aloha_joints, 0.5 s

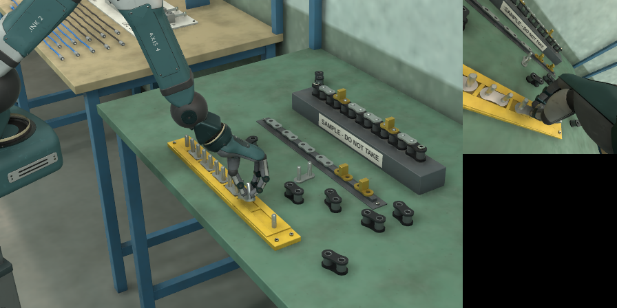R joints 43 38 124 -20 -11, 429 -332 58, -6 -10 -99, 82 -57 0, 2, tips 16 36 124, 21 53 125, 4 53 125. Torso joints 743. Base. Camera -566 -1304 950, 60 62 -50, 70 -72 -5
[0.751, 0.660, 2.169, -0.345, -0.188, 0.02, 0.016, 0.036, 0.124, 0.021, 0.053, 0.125, 0.004, 0.053, 0.125, 0.743, 0.000, 0.000, 0.000]

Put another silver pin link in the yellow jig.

[0.760, 0.680, 2.133, -0.280, -0.079, 0.00, 0.016, 0.040, 0.123, 0.021, 0.051, 0.124, 0.004, 0.051, 0.124, 0.743, 0.000, 0.000, 0.000]
